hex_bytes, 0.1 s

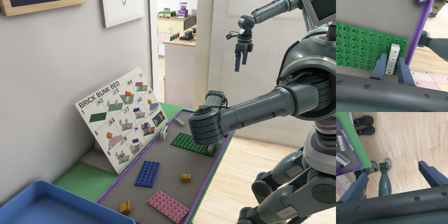R 362 445 1265, 0 100 0, 50 0 86, 110. L 174 643 871, 1 100 0, 89 -1 -46, 24. Base. Camera 675, 0 49 87, 100 1 0

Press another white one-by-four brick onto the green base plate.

8008008008008008000008047F87998008007F2C79800800800
